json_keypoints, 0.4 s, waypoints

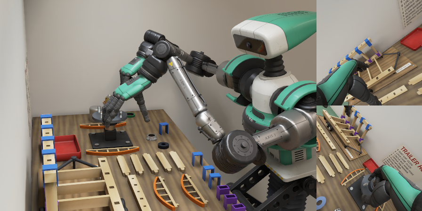R 487 -267 1056, 1 1 -100, 93 37 1, 27, tips 15 17 124, 15 76 125, 6 44 75, -10 40 66, -22 39 60. L 583 110 1095, 0 0 -100, -100 0 0, 96, tips 15 12 123, 21 -106 124, 4 -106 125, -13 -107 122, -28 -104 102. Base. Camera 819 1328 1541, -25 -92 -31, -97 25 2
{"right": {"points": [486.2, -268.4, 1175.5, 465.2, -275.8, 1055.2, 509.2, -258.0, 1055.8], "thumb": [15.0, 17.4, 124.3], "index": [15.3, 76.0, 125.2], "middle": [6.2, 43.5, 74.6], "ring": [-9.8, 40.2, 66.4], "little": [-21.5, 38.9, 59.8]}, "left": {"points": [583.1, 110.1, 1214.9, 524.9, 110.0, 1095.0, 640.9, 110.2, 1094.8], "thumb": [15.1, 12.0, 123.1], "index": [21.1, -105.7, 124.2], "middle": [4.0, -106.2, 125.3], "ring": [-12.5, -106.9, 121.5], "little": [-28.1, -104.4, 102.2]}, "base": [0.0, 0.0, 0.000]}

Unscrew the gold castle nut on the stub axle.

{"right": {"points": [563.6, -309.1, 1187.3, 539.9, -306.0, 1067.1, 588.5, -312.0, 1067.4], "thumb": [15.2, 16.9, 124.5], "index": [15.4, 77.3, 125.4], "middle": [6.2, 43.6, 73.8], "ring": [-9.9, 40.9, 66.1], "little": [-20.9, 38.9, 59.6]}, "left": {"points": [583.5, 110.0, 1214.5, 525.2, 109.9, 1094.6, 641.2, 110.1, 1094.4]}, "base": [0.1, 0.0, 0.000]}
